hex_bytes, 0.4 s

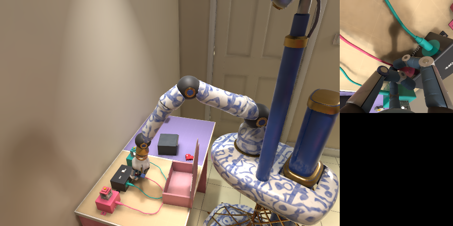R -193 864 814, -18 98 6, -93 -19 31, 15, tips 0 28 101, 8 -3 128, -8 -3 128. Base. Camera 892, -2 51 86, 100 4 0

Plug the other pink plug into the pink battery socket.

80482980D72A7FD801FFF800800800800800800800800800800800800
